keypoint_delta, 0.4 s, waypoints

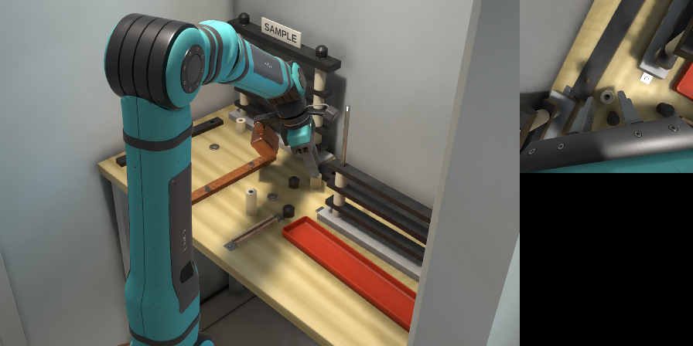R 132 883 1295, 35 93 -5, -13 0 -99, 41. Camera 945, 0 57 82, 100 0 0

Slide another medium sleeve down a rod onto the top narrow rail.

R499534500499500500499499500
